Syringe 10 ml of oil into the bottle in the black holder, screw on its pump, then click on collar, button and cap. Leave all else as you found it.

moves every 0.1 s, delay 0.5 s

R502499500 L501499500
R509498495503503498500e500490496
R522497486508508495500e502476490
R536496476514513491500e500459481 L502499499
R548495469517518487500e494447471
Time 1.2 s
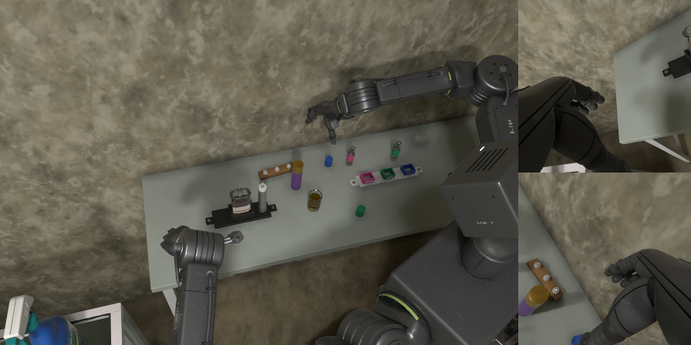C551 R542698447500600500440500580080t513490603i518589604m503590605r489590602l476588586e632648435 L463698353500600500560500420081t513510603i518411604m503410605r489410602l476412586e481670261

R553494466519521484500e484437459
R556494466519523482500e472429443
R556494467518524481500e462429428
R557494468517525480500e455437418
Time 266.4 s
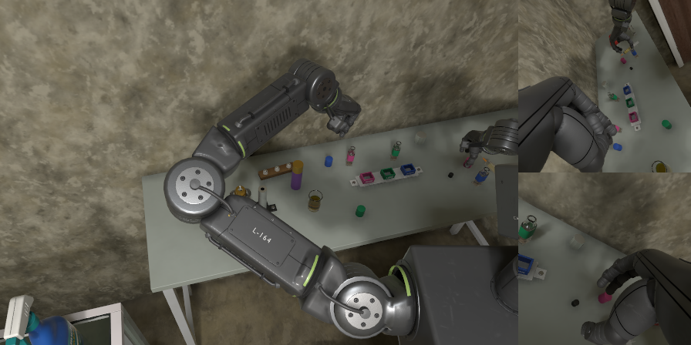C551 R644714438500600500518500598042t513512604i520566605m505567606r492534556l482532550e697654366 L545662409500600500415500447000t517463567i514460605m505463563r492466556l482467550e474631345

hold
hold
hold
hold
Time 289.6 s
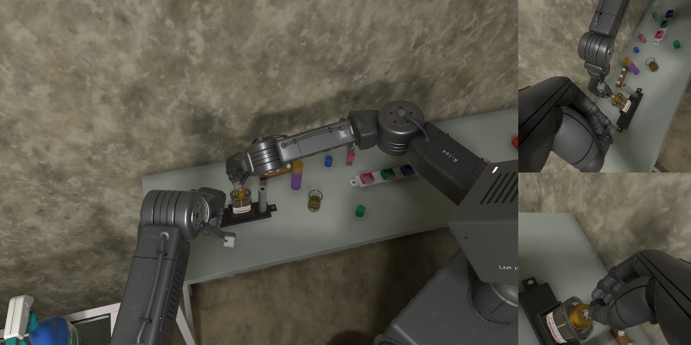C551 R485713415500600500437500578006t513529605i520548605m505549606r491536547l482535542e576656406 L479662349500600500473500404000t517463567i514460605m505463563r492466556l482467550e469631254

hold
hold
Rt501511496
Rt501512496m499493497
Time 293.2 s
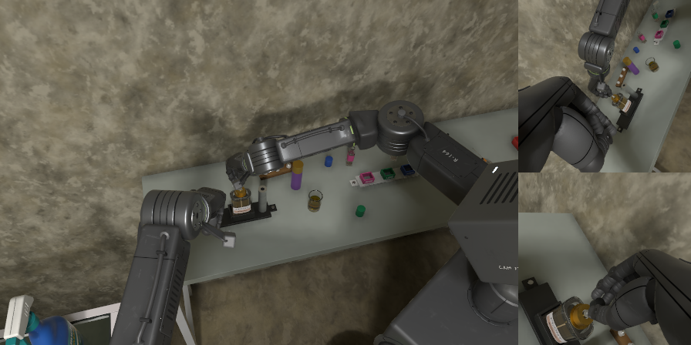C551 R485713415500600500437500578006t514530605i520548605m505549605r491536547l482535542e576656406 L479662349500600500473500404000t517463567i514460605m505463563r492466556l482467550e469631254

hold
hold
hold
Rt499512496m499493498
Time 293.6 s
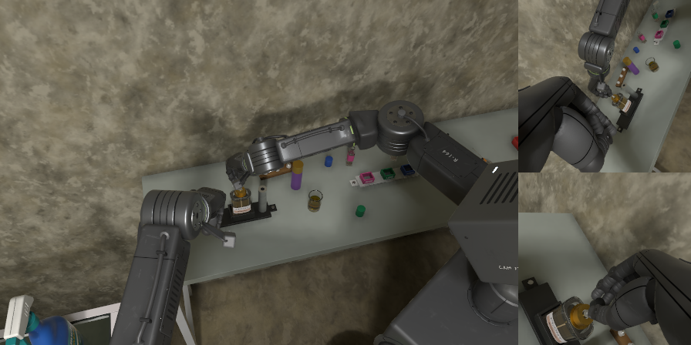C551 R485713415500600500437500578006t514530605i520548605m505549605r491536547l482535542e576656406 L479662349500600500473500404000t517463567i514460605m505463563r492466556l482467550e469631254

hold
hold
hold
hold
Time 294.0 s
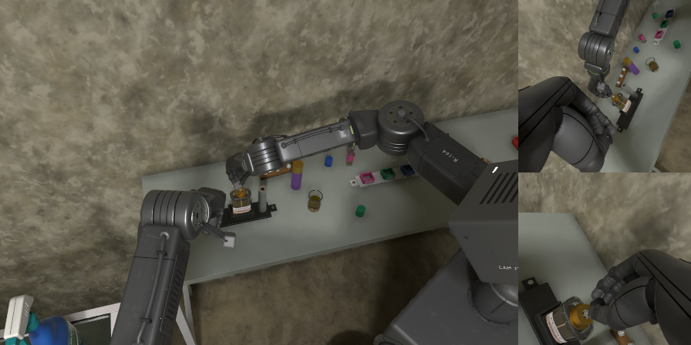C551 R485713415500600500437500578006t514530605i520548605m505549605r491536547l482535542e576656406 L479662349500600500473500404000t517463567i514460605m505463563r492466556l482467550e469631254

hold
hold
hold
hold
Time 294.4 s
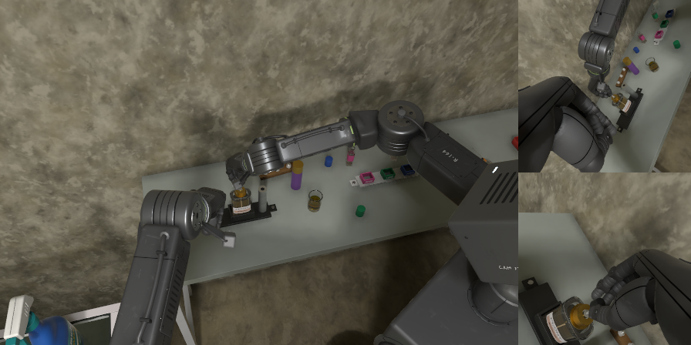C551 R485713415500600500437500578006t513530605i520548605m505549606r491536547l482535542e576656406 L479662349500600500473500404000t517463567i514460605m505463563r492466556l482467550e469631254

hold
hold
hold
hold
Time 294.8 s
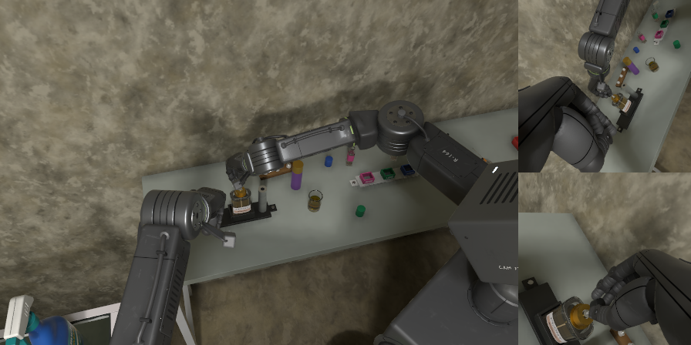C551 R485713415500600500437500578006t513530605i520548605m505549606r491536547l482535542e576656406 L479662349500600500473500404000t517463567i514460605m505463563r492466556l482467550e469631254

hold
hold
hold
hold
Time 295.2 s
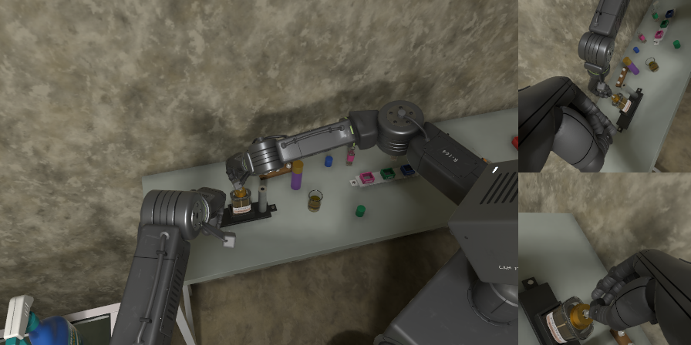C551 R485713415500600500437500578006t513530605i520548605m505549606r491536547l482535542e576656406 L479662349500600500473500404000t517463567i514460605m505463563r492466556l482467550e469631254

hold
hold
hold
hold
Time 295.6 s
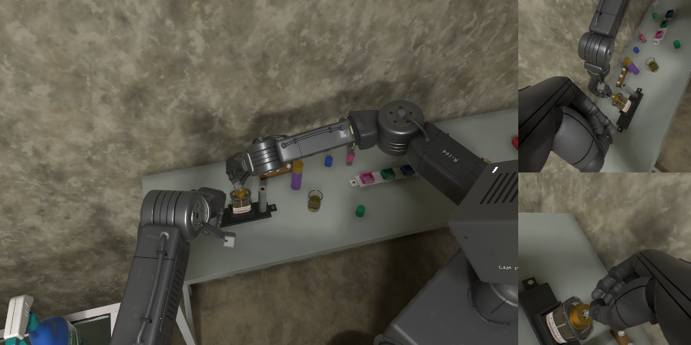C551 R485713415500600500437500578006t513530605i520548605m505549606r491536547l482535542e576656406 L479662349500600500473500404000t517463567i514460605m505463563r492466556l482467550e469631254

hold
hold
hold
hold
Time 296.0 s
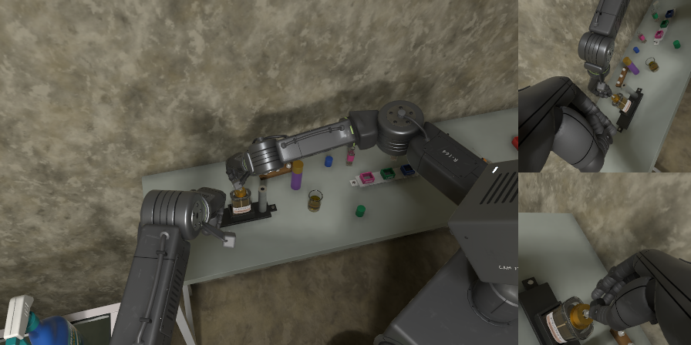C551 R485713415500600500437500578006t513530605i520548605m505549606r491536547l482535542e576656406 L479662349500600500473500404000t517463567i514460605m505463563r492466556l482467550e469631254

hold
hold
hold
Rm500492496
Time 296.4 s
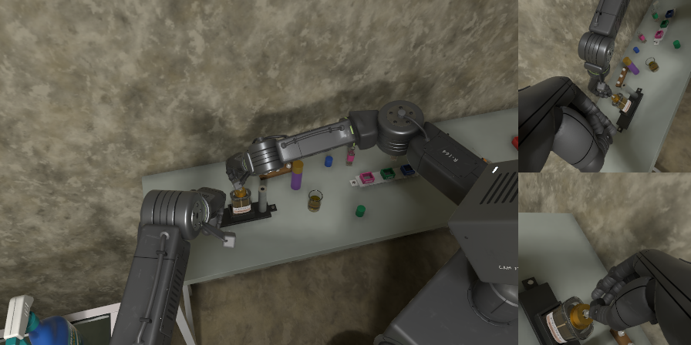C551 R485713415500600500437500578006t513530605i520548605m505549606r491536547l482535542e576656406 L479662349500600500473500404000t517463567i514460605m505463563r492466556l482467550e469631254

hold
hold
hold
R504501501502500501500
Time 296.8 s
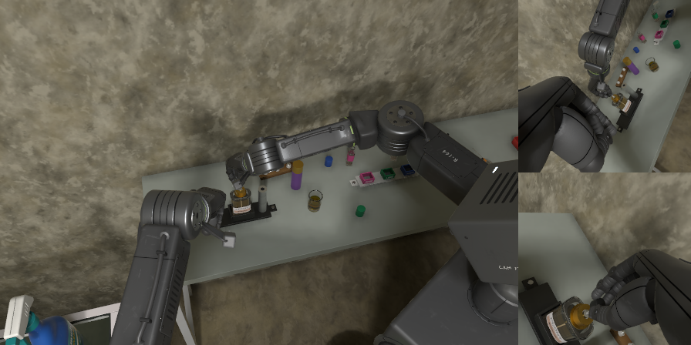C551 R485713415500600500437500578006t513530605i520548605m505549606r491536547l482535542e576656406 L479662349500600500473500404000t517463567i514460605m505463563r492466556l482467550e469631254

R505502502505500502500
R506506502505500502500
R505508501t499513496
R503507500
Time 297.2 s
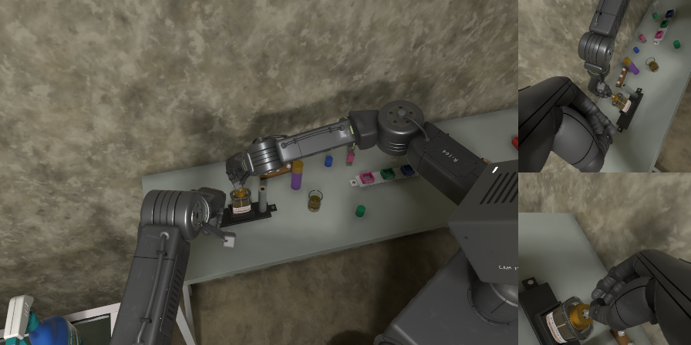C551 R485713415500600500437500578006t513530605i520548605m505549606r491536547l482535542e576656406 L479662349500600500473500404000t517463567i514460605m505463563r492466556l482467550e469631254

R502504500501500500500m500492496
Rt500513495
hold
hold
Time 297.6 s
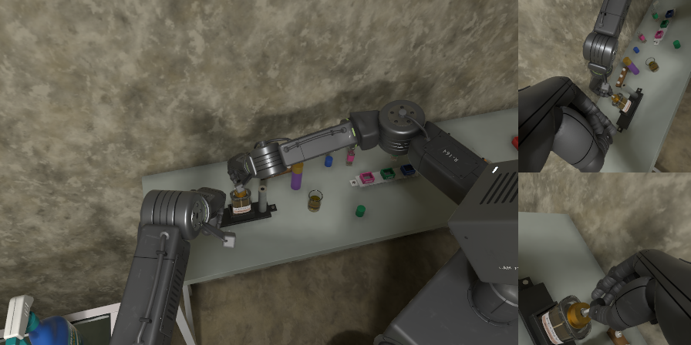C551 R486714416498600505437495578006t513530605i520548605m505549606r491536547l482535542e577656407 L480662349500600500473500404000t517463567i514460605m505463563r492466556l482467550e469631254

hold
hold
hold
hold
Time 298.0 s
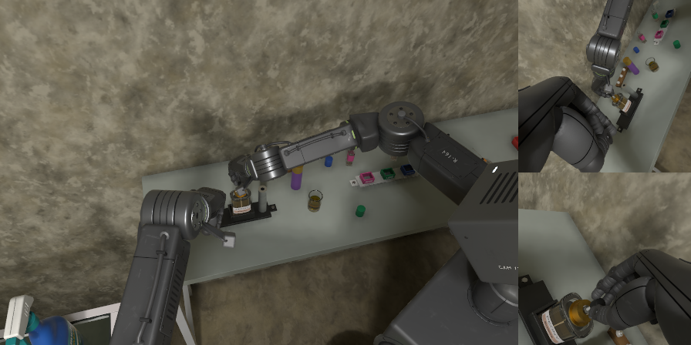C551 R487716416498600506437495577006t513530605i520548605m505549606r491536547l482535542e577657407 L479662349500600500473500404000t517463567i514460605m505463563r492466556l482467550e469631254

hold
R501500500
R502502500
R502503500
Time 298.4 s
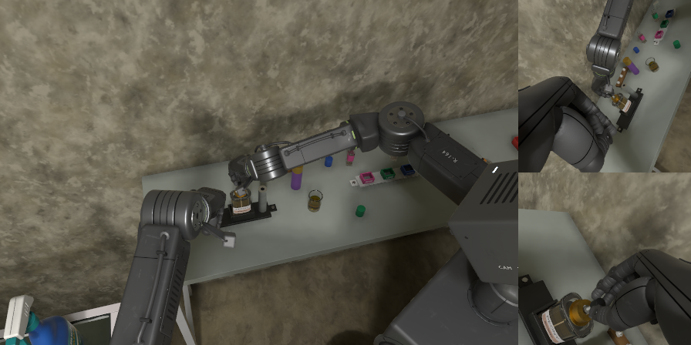C551 R487716416498600506437495577006t513530604i520548605m505549606r491536547l482535542e577657407 L480662349500600500473500404000t517463567i514460605m505463563r492466556l482467550e469631254

R502504500
R502503500
R501504500
R502504500
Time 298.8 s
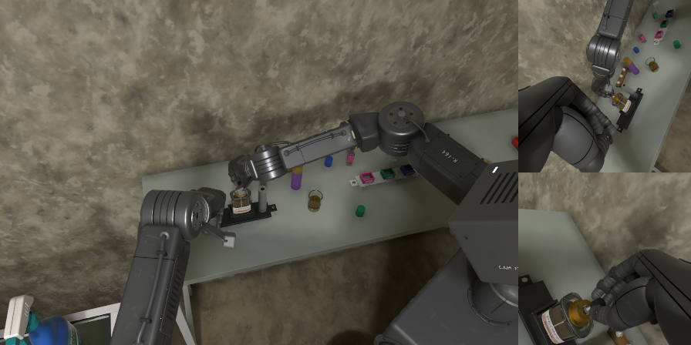C551 R487716416498600506437495577006t513530604i520548605m505549606r491536547l482535542e577657407 L480662349500600500473500404000t517463567i514460605m505463563r492466556l482467550e469631254

R502504500
hold
hold
hold
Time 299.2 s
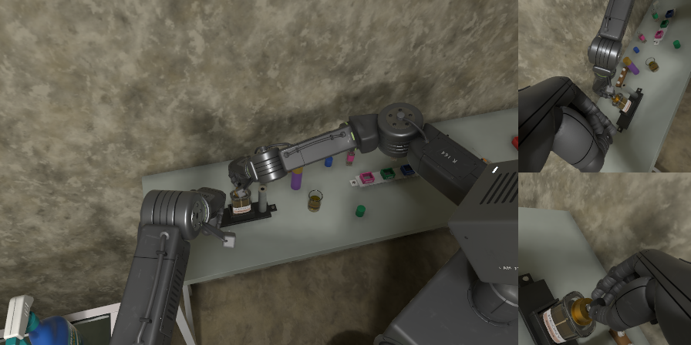C551 R487717416498600506437495577006t513530604i520548605m505549606r491536547l482535542e577658407 L479662349500600500473500404000t517463567i514460605m505463563r492466556l482467550e469631254

hold
hold
R502501501
hold
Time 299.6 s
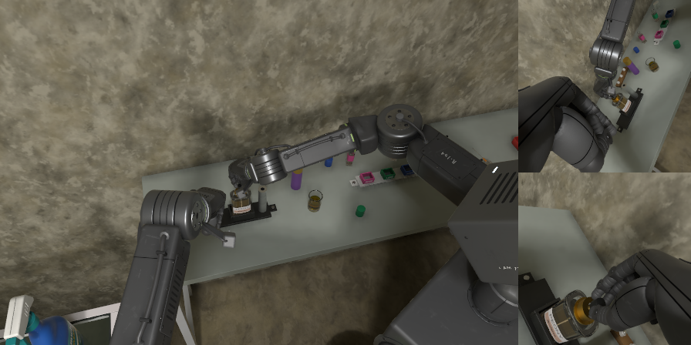C551 R487719416498600506437494577006t513530604i520548605m505549606r491536547l482535542e576659407 L479662349500600500473500404000t517463567i514460605m505463563r492466556l482467550e469631254

hold
hold
hold
hold
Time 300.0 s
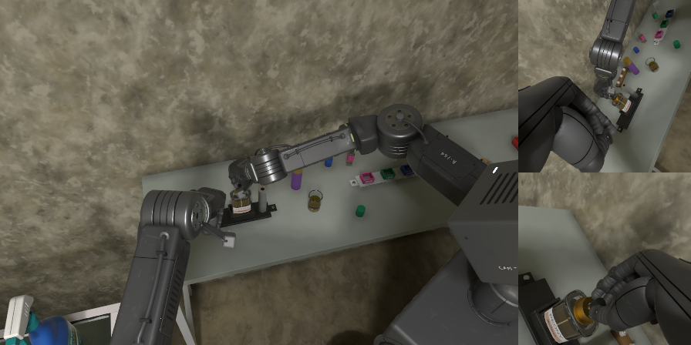C551 R487719416498600506437494577005t513530604i520548605m505549606r491536547l482535542e576659407 L479662349500600500473500404000t517463567i514460605m505463563r492466556l482467550e469631254

hold
hold
hold
hold
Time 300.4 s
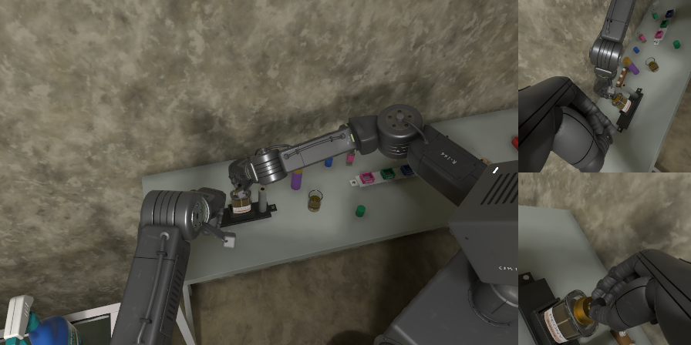C551 R487719416498600506437494577005t513530604i520548605m505549606r491536547l482535542e576659407 L480662349500600500473500404000t517463567i514460605m505463563r492466556l482467550e469631254

Rt500509497i499496498m500494497
Rt500503499i500499499m500498499
Rt500499500i500501500m500501500
Rt500499500i500502500m500502500
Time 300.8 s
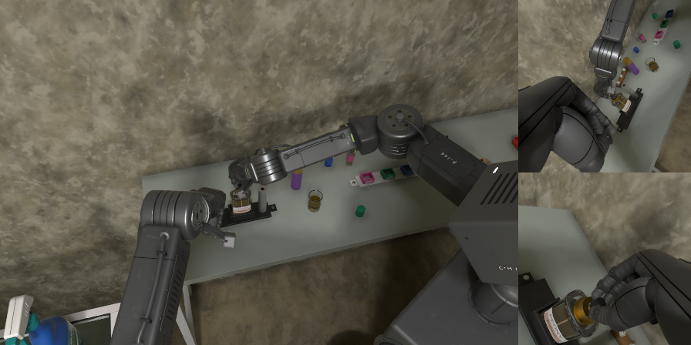C551 R487719416498600506437494577005t513530604i520548605m505549606r491536547l482535542e576659407 L480662349500600500473500404000t517463567i514460605m505463563r492466556l482467550e469631254

Rt500498500i500502500m500502500
Rt500498500i500502500m500503500
Rt500496500i500505500m500504500r500500501l500500501
Rr500499503l500499503
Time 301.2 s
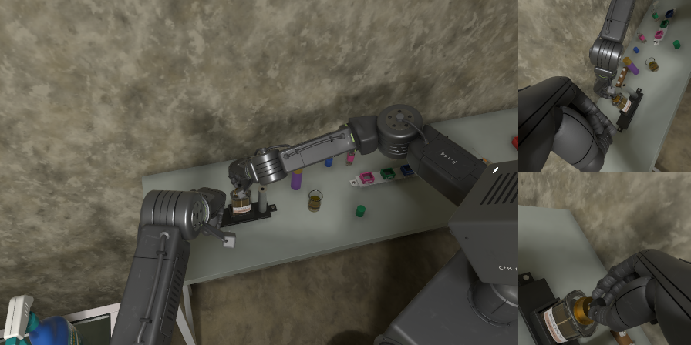C551 R487719416498600506437494577007t513529605i520548605m505549605r491536547l482535542e576659407 L480662349500600500473500404000t517463567i514460605m505463563r492466556l482467550e469631254

R502499499i500503500l501498505
Rm501501500r500499505l500499503
Rl501498503
R500496501498500500500r500500503l501499502
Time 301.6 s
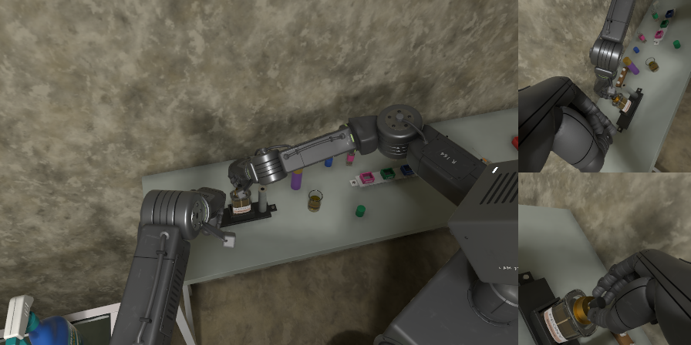C551 R487719416498600506437495577012t513527605i520551605m505552606r491536547l482535542e576659407 L479662349500600500473500404000t517463567i514460605m505463563r492466556l482467550e469631254

R499493502496500500500l501499502
R498489503495500499500r500500502
R499488503496500499500l500500501
R500491502l500500501
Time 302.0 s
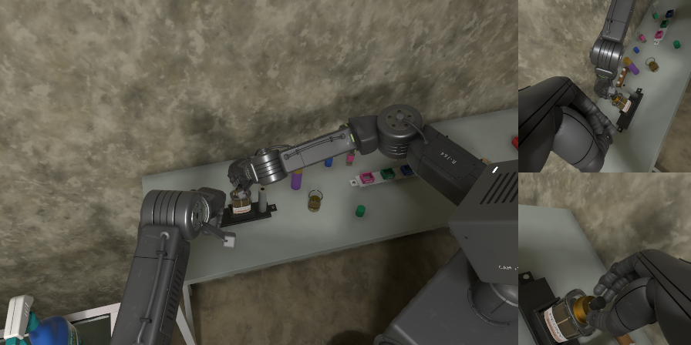C551 R487719416498600506437495577018t513524605i520555605m505555606r492534551l482534547e576659407 L480662349500600500473500404000t517463567i514460605m505463563r492466556l482467550e469631254

R501495501499500500500r500500501
hold
hold
hold
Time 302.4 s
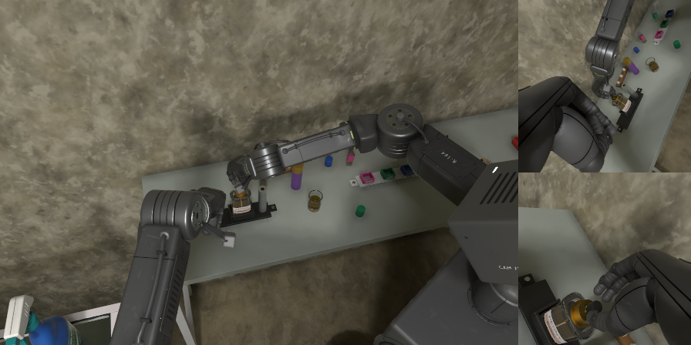C551 R486717416499600501437498578018t513524605i520555605m506555606r492534554l482532549e576658407 L479662349500600500473500404000t517463567i514460605m505463563r492466556l482467550e469631254

hold
hold
hold
hold
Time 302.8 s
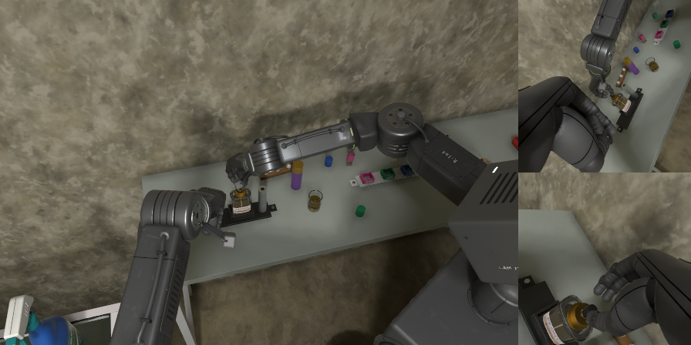C551 R486715417499600500437500578018t513524605i520555605m506555606r492534555l482532550e576658406 L480662349500600500473500404000t517463567i514460605m505463563r492466556l482467550e469631254

Rt500501500m500499500
Rt500505500i500496500m500494500
hold
Rt500505500i500496500m500494500
